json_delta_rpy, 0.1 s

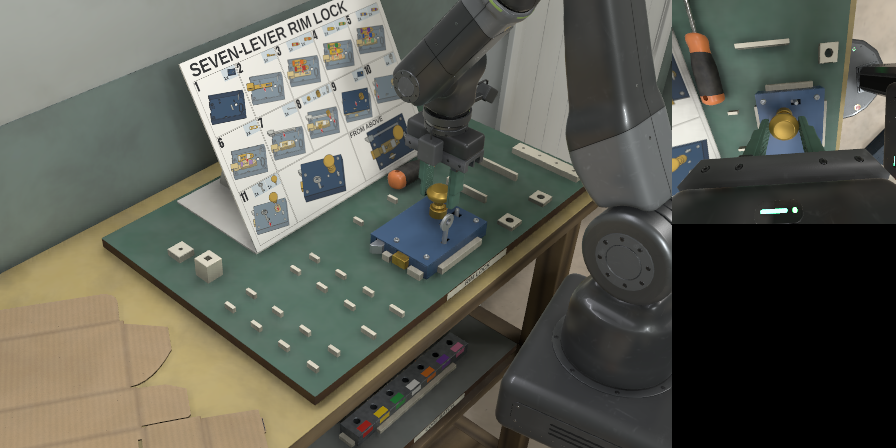R 392 -150 908, -1 -1 -100, -98 20 1, 40. Base. Camera -36 885 1694, 40 -68 -61, -85 -52 2

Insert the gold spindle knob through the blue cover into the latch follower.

{"arm": {"grip": 0.48}}
